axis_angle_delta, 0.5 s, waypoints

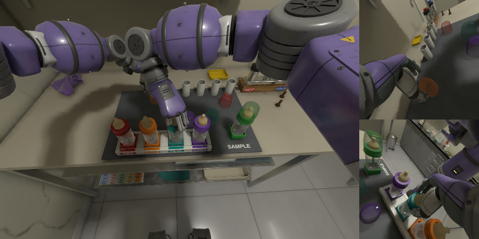R 418 -1 149, 0 -1 -100, -88 -48 0, 44, tips 15 18 124, 24 77 125, 6 78 125, -10 43 56. L 659 95 94, 0 0 -100, -61 80 0, 62, tips 15 -8 125, 24 -85 126, 6 -85 125, -10 -40 66. Base. Head -3 53. Camera 166 -4 489, 61 -3 -80, -5 -100 0

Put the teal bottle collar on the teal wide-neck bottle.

right position: 0.0 -0.1 -0.4; rotation: 0.00 -0.01 -1.00 47.0; gripper: 2.9; thumb: 0.1 2.3 -0.5; index: -0.1 -1.0 -0.2; middle: 0.1 -1.3 -0.3; ring: 0.0 -0.1 0.0
left position: 0.0 0.0 0.0; gripper: 6.2; thumb: 0.0 0.0 0.0; index: 0.0 0.0 0.0; middle: 0.0 -0.1 0.0; ring: 0.0 0.0 0.0
base: 0.0 0.0 0.0
head: -0.3 -0.5
